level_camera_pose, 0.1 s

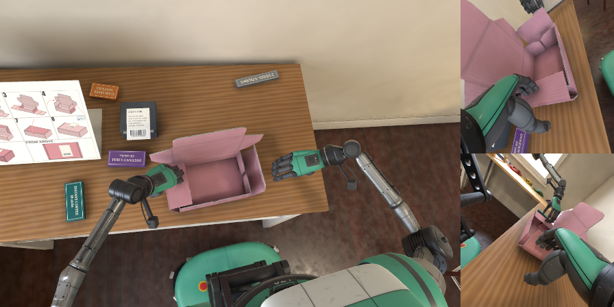R 311 989 265, -32 95 -6, -92 -32 -22, 69, tips 15 5 125, 21 89 125, 4 88 125, -12 89 122, -28 91 108. L -75 1014 222, -5 100 5, -83 -2 -56, 73, tips 15 -2 124, 21 -90 125, 4 -91 125, -12 -92 122, -27 -92 108. Base. Camera 1105, 12 94 32, 99 -13 0
R578747316468595494408468478069t500500500i500500500m500500500r500500500l500500500 L481753306495600505417498444073t500500500i500500500m500500500r500500500l500500500 B500500500

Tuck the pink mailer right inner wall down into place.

R576750316466594493409465479061t500503500i500495500m500495500r500495500l500494501 L481756305492600503417495445071i501499500m500505500l500499500
